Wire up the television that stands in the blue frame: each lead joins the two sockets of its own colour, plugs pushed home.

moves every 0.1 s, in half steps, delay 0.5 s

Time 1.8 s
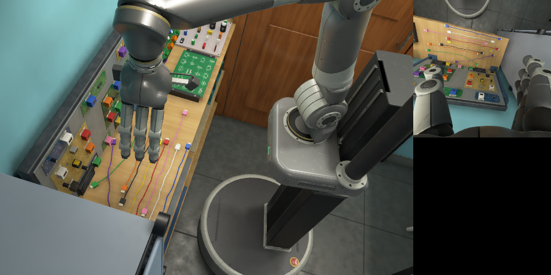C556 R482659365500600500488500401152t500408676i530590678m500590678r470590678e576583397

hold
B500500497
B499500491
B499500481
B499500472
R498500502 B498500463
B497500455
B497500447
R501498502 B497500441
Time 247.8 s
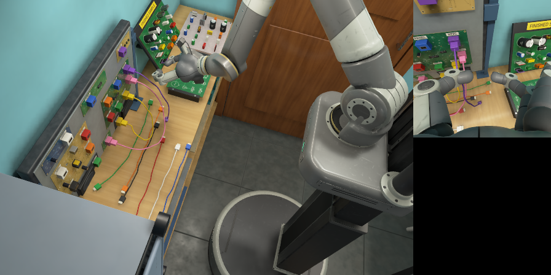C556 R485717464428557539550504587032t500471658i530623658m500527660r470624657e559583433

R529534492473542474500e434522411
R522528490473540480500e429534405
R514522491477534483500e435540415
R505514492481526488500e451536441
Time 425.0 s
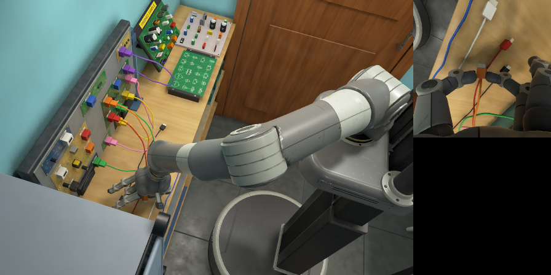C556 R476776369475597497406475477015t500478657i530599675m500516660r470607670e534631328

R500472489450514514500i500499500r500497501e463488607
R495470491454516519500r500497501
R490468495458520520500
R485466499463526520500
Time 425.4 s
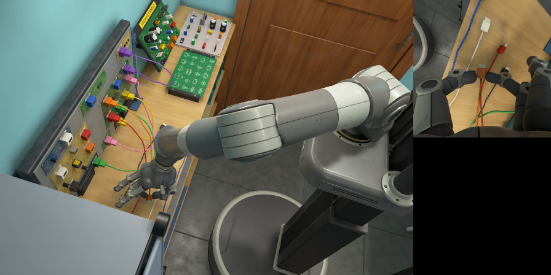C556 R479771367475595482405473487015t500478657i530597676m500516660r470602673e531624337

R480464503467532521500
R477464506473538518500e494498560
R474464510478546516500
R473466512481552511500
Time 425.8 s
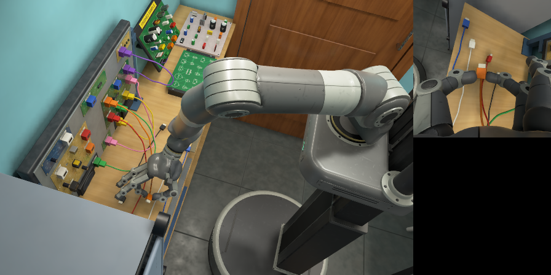C556 R479764364460578451409461513015t500478657i530595676m500516660r470596676e523620358

R471468515482558504500e505480519
R470468517483562500500e508474499
R468470516484562497500e509472490
R468474518483564495500e511470483
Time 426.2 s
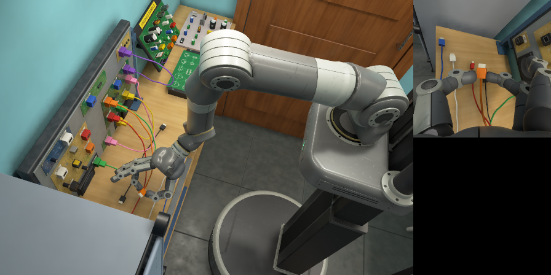C556 R474756365437559450423455545015t500478657i530596676m500516660r470595676e521619375

R469476520481566494500e513468476
R469476520478564493500e514468476
R467476521476564494500e514470476
R463476522475564496500e514472474
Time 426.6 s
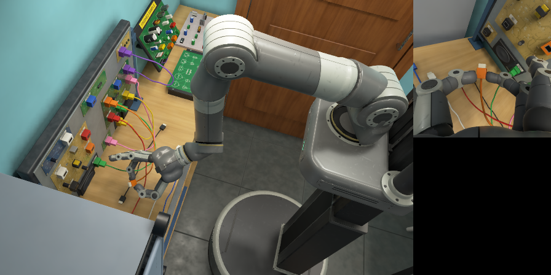C556 R467748369418552476453462580015t500478657i530596676m500516660r470595676e522614379

R461480523476560498500
R459484521479556501500
R456486518484550504500
R455490516489538504500
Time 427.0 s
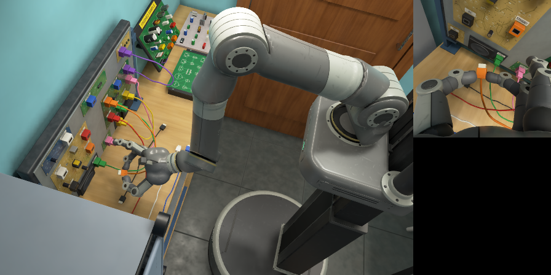C556 R460743375417555510497478597015t500478657i530596676m500516660r470595676e525607376

R460494513492524503500
R472498510496512501500
hold
R498498501
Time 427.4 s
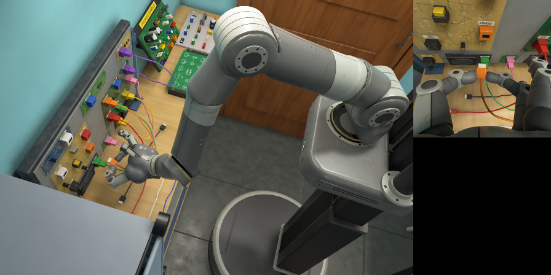C556 R451739380427559535540495592015t500478657i530596676m500516660r470595676e527603371

hold
hold
R502504499
R503508501
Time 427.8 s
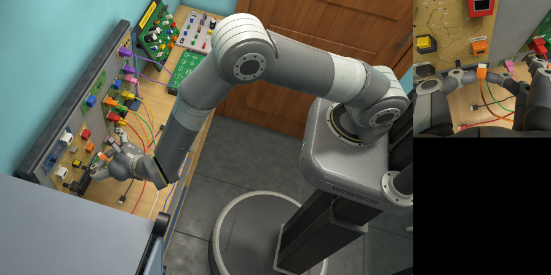C556 R444738383433560543554500584015t500478657i530596676m500516660r470595676e526605369

R492508503
R481506507
R475502507
R477498506
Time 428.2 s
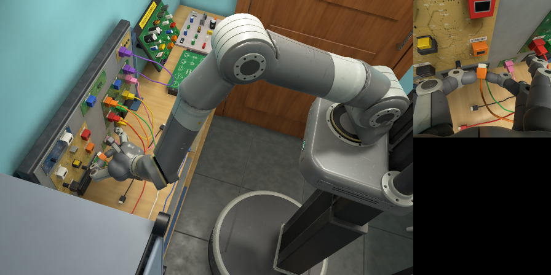C556 R444738383432560543554500584015t500478657i530596676m500516660r470595676e526605369

R484492504
R496488501
R500488500500496500500
R502490499500494500500
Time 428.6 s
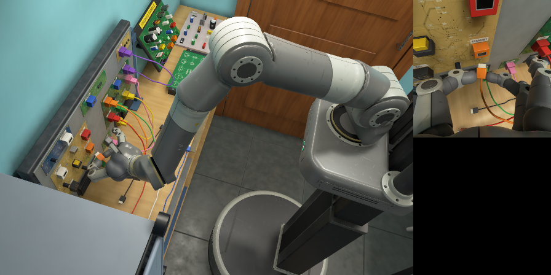C556 R441739384432560543554500584015t500478657i530596676m500516660r470595676e525607369

R503488501500496500500
R501484502501496502500
R501486502501494502500
R499490504503494501500
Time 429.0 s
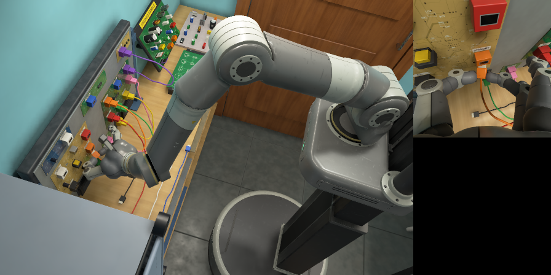C556 R439737384432560543554500584015t500478657i530596676m500516660r470595676e525607370

R499494504509496514500
R499498503515496529500
R502502499516494532500
R500502500517494534500t500505499i500499500m500494498r500499500
